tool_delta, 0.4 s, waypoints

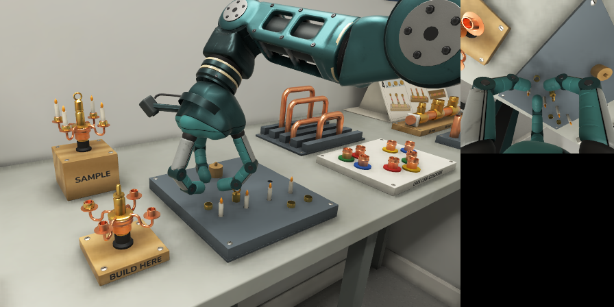R -23 242 480, 0 100 0, 66 0 75, 24, tips 0 -20 136, 18 10 136, -18 10 136. Camera 286, 1 36 93, 100 -4 0

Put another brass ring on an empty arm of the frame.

R500498533500500500501i500500500m500500500
